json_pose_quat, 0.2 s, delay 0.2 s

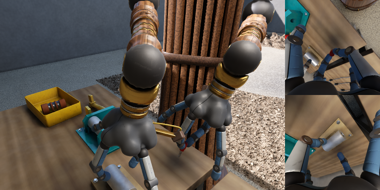R 664 -60 87, 3 -22 -97, 87 -48 14, 58, tips 0 -39 179, 146 0 157, 0 39 179, -146 0 157. L 504 74 84, 14 -36 -92, -83 46 -31, 10, tips 0 14 177, 115 0 177, 0 -15 178, -116 0 177. Base. Camera 984 136 482, -82 -34 -45, -38 92 -1
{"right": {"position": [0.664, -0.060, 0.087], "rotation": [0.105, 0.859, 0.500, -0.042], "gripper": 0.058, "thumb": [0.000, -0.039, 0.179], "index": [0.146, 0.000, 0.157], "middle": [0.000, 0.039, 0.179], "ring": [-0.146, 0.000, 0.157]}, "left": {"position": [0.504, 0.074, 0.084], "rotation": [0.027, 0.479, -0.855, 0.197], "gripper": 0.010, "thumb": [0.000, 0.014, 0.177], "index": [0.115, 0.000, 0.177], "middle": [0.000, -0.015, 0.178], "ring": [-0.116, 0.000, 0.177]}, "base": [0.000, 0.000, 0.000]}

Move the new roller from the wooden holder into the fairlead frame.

{"right": {"position": [0.665, -0.061, 0.074], "gripper": 0.057, "index": [0.147, 0.000, 0.157], "middle": [0.000, 0.039, 0.178], "ring": [-0.145, 0.000, 0.158]}, "left": {"position": [0.505, 0.075, 0.084], "gripper": 0.000, "thumb": [0.000, -0.016, 0.155], "index": [0.115, 0.000, 0.178], "middle": [0.000, 0.033, 0.132]}}
